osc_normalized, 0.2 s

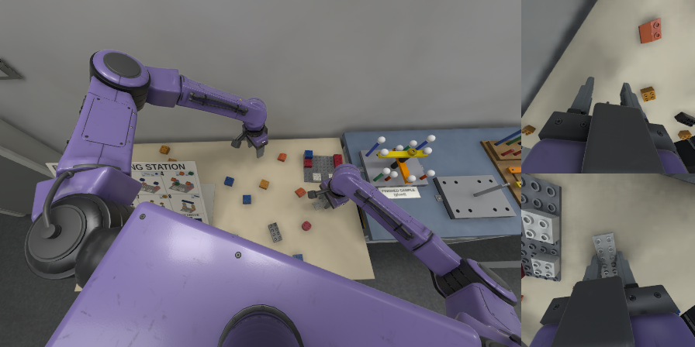R 419 -133 13, 0 0 -100, -72 -70 0, 31. L 509 189 81, 0 0 -100, -57 -82 0, 50. Base. Head 20 64. Camera 108 21 759, 41 15 -90, 34 -94 0

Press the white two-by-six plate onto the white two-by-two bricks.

[0.002, 0.001, 0.019, 0.000, 0.000, 0.000, 0.56, 0.000, 0.000, 0.000, 0.000, 0.000, 0.000, -0.07, 0.000, 0.000, 0.000, 0.000, 0.000]
